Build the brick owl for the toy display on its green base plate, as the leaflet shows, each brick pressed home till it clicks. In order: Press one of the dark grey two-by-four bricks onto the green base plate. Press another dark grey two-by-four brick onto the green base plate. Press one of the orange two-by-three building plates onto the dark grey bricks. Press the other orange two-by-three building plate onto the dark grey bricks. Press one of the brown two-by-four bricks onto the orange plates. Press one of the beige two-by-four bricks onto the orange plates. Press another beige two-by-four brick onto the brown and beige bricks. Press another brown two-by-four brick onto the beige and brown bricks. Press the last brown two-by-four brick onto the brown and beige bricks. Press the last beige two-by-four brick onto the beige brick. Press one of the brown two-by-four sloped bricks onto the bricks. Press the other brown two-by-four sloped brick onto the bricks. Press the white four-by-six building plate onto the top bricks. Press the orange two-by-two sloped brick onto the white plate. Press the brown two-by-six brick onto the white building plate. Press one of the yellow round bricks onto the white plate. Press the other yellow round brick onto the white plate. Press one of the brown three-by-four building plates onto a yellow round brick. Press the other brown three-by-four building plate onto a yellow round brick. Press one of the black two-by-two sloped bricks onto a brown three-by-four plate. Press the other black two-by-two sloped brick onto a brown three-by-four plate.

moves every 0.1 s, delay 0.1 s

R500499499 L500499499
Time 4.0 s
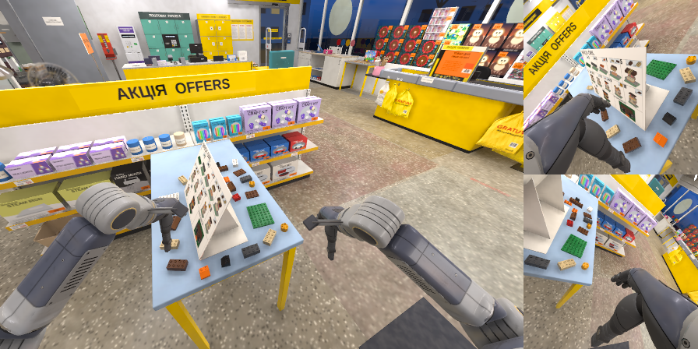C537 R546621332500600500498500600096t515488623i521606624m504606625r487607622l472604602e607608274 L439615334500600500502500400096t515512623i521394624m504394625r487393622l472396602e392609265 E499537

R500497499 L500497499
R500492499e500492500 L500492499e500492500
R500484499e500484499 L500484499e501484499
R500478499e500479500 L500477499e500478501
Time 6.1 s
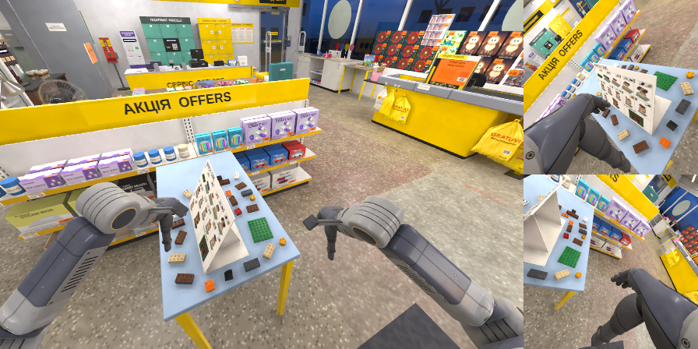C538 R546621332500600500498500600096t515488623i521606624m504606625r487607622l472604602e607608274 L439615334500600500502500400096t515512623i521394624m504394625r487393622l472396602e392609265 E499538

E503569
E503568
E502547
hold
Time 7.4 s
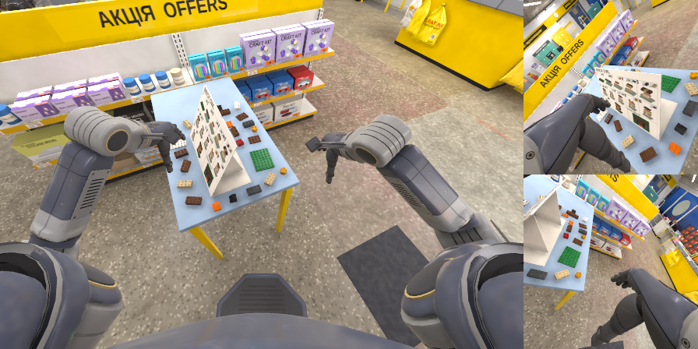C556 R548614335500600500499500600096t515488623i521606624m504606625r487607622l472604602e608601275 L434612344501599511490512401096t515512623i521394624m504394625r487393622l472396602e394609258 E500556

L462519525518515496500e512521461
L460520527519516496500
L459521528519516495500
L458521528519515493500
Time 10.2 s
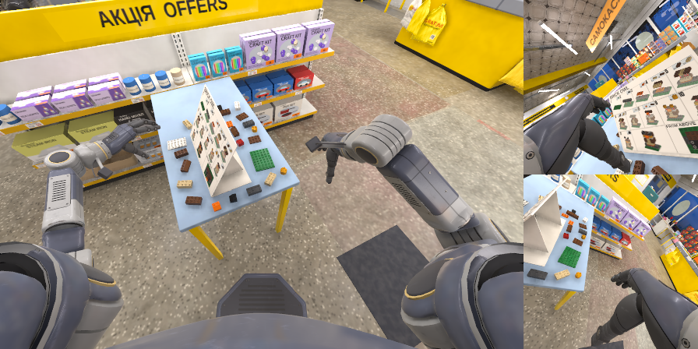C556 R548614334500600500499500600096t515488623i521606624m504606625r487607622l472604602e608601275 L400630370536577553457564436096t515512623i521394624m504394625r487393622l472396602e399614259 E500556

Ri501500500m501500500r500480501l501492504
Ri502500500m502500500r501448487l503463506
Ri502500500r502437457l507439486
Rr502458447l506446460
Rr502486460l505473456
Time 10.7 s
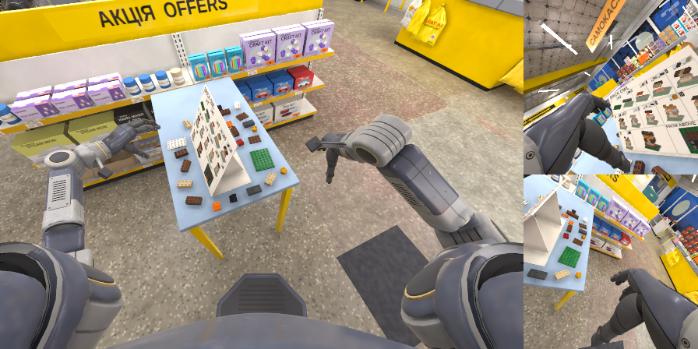C556 R548614334500600500499500600096t515488623i523605624m506606625r489545595l476552600e608601275 L400630370536577553457564436096t515512623i521394624m504394625r487393622l472396602e399614259 E500556

Rr501499487l501496473
Rr500500498l500500491
Rr500500498
Rl500500498 B505499503
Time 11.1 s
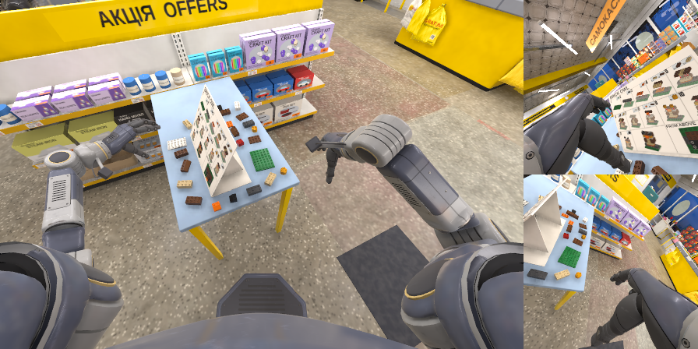C556 R548614334500600500499500600096t515488623i523606624m506606625r490540569l479538563e608601275 L399630370536577553457564436096t515512623i521394624m504394625r487393622l472396602e399614259 E500556

B515497509
Rr500500498l501500498 B526495515
Rr500500499l500500498 B535493519
B542491523
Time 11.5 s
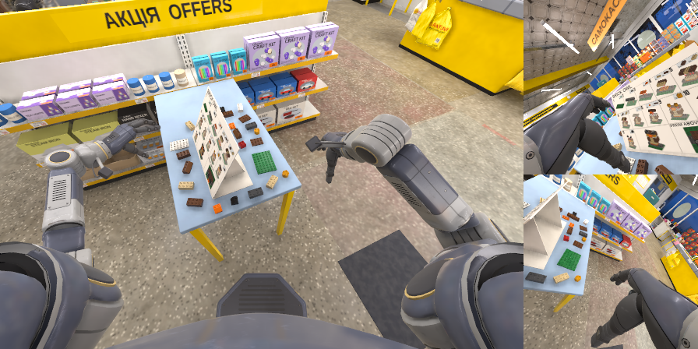C556 R548614335500600500499500600096t515488623i523606624m506606625r490540566l479538561e608601280 L400629371536576554457565437096t515512623i521394624m504394625r487393622l472396602e400614262 E500556

B548490527
B551490529
B552490530
B551491529
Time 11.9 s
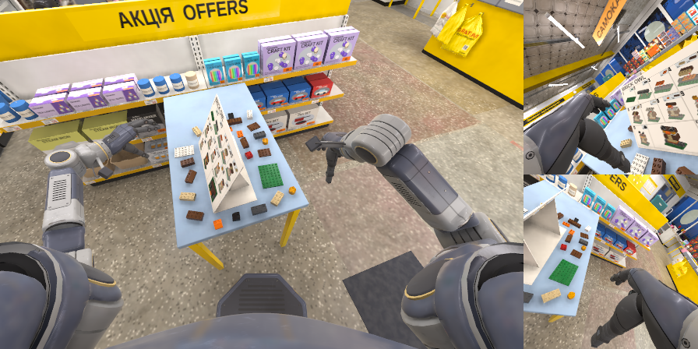C556 R547614335500600499499501600096t515488623i523606624m506606625r490540566l478539560e608601280 L399630370536577553457564436096t515512623i521394624m504394625r487393622l472396602e399614260 E500556

B547491527
B542492524
B535493521
B526495516
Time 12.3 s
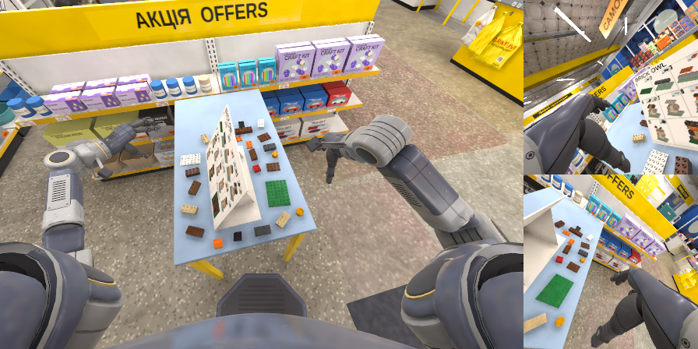C556 R548614334500600499499501600096t515488623i523606624m506606625r490540566l478539560e608601277 L399630370536577553457564436096t515512623i521394624m504394625r487393622l472396602e399614258 E500556

B516497509
B507499503
hold
hold
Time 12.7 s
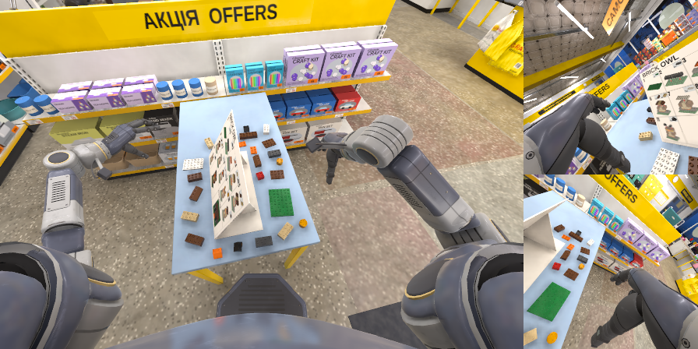C556 R548614333500600499499501600096t515488623i523606624m506606625r490540566l478539560e608601274 L399630369536577553457564436096t515512623i521394624m504394625r487393622l472396602e399614257 E500556

hold
hold
L501500501
hold
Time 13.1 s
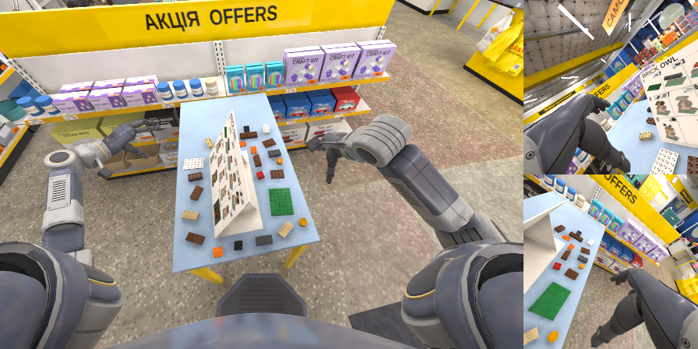C556 R548614335500600500500500600096t515488623i523606624m506606625r490540566l478539560e608601276 L399630370536577553457564436096t515512623i521394624m504394625r487393622l472396602e399614259 E500556

hold
hold
R494509493500492500500t500508501i500492501m500492500
R486521487500484500500t500512501m500488500
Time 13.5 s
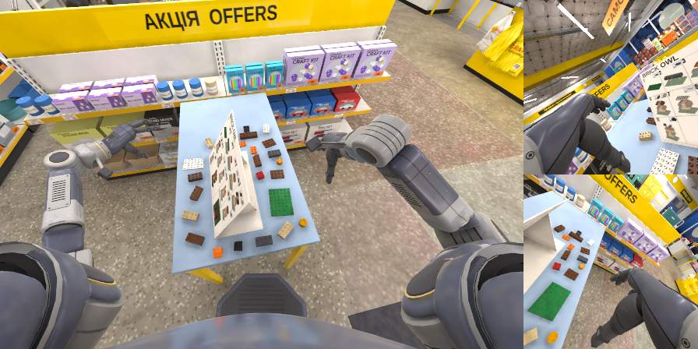C556 R547614334500600500498500600096t515488623i523605624m506606625r490540566l478539560e608602274 L400630370536577553457564436096t515512623i521394624m504394625r487393622l472396602e399614259 E500556

R479529482500477500500t500508501i501493501
R474535478500472500500t500505500i501495500e501515470
R472538475500469501500t500504500i500497500e502511470
R471540474500468501500t500510501i500495500m500497500r500500498l501501498e503506476
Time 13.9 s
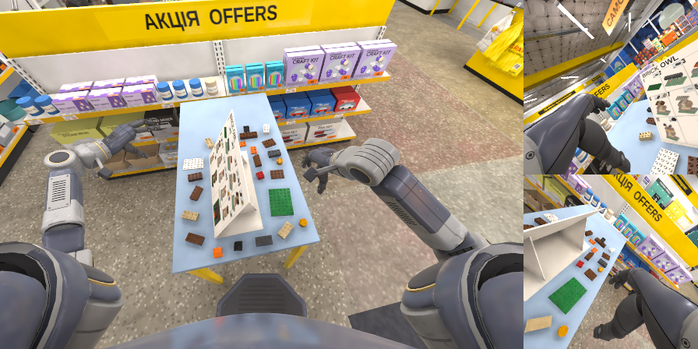C556 R539626327501600499467501594082t515498624i524596626m506595625r490540566l478539560e608608265 L399630370536577553457564436096t515512623i521394624m504394625r487393622l472396602e399614259 E500556

R471541475501467500500t500501500i500499500m500499500r499500500l501500500
R471541475501467500500t500498500r500500501
R471541475500468501500r500500501l500500501
R471541475499468501500
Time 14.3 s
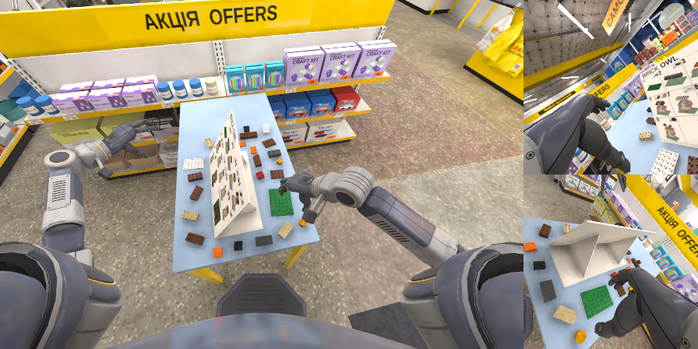C556 R524647315501600500421500562076t515502625i524593626m506593625r490540566l479539560e609609259 L400630370536577553457564436096t515512623i521394624m504394625r487393622l472396602e399614259 E500556

R471541475500467500500
R471540475500467500500
R472538476500469501500
R474536478500471501500
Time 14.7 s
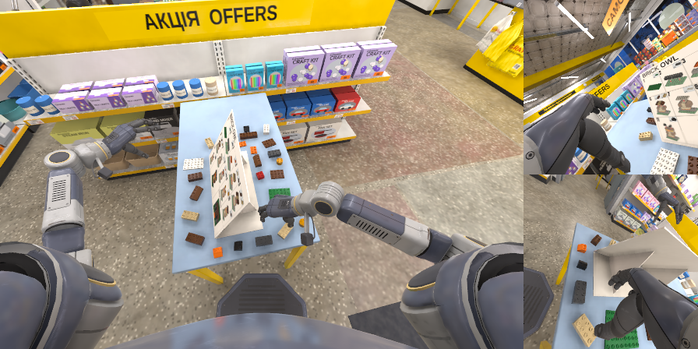C556 R511665304500600500401500516078t515500625i524593626m506593625r490540566l479539560e605608271 L400630370536577553457564436096t515512623i521394624m504394625r487393622l472396602e399614259 E500556

R480529481500476500500
R486521486500483500500
R493511492500491501500
R498502497
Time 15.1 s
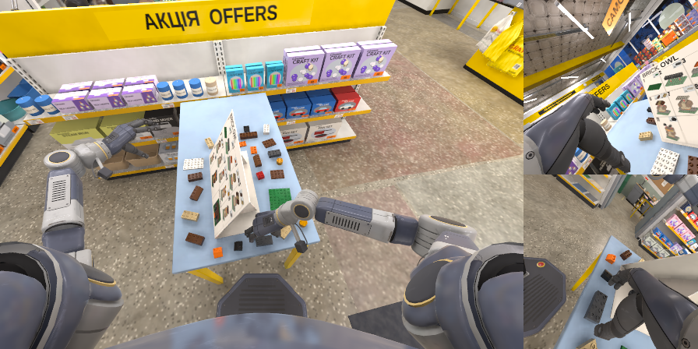C556 R503677297500600499401500484078t515500625i524593626m506593625r490540566l479539560e599609278 L400630370536577553457564436096t515512623i521394624m504394625r487393622l472396602e399614258 E500556

hold
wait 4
R501499499
hold
hold
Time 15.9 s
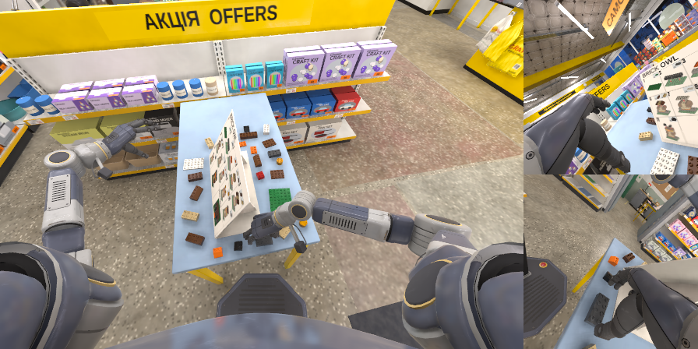C556 R502677297500600500401500483078t515500625i524593626m506593625r490540566l479539560e599609278 L400630370536577553457564436096t515512623i521394624m504394625r487393622l472396602e399614259 E500556

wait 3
R503510499501500500500
R505520499501500499500
R504521499
R502517500
